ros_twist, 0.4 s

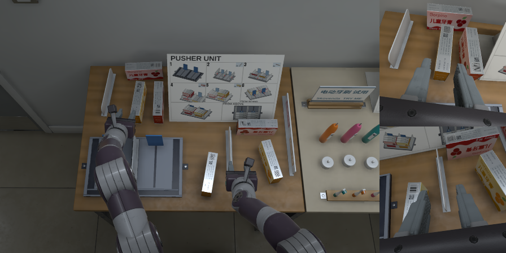R 459 -23 1005, 71 3 -70, 6 -100 1, 40. L 628 377 997, 79 -3 -61, -4 -100 0, 36. Base. Camera 79 116 2254, 38 2 -92, 7 -100 0

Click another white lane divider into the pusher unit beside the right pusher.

right_twist: {linear: {x: 0.001, y: 0.001, z: -0.034}, angular: {x: 0.01, y: -0.20, z: 0.00}}
right_gripper: {position: 0.040}
left_twist: {linear: {x: 0.001, y: 0.000, z: 0.000}, angular: {x: 0.00, y: 0.00, z: 0.00}}
left_gripper: {position: 0.036}
cmd_vel: {linear: {x: 0.000, y: 0.000}, angular: {z: 0.000}}
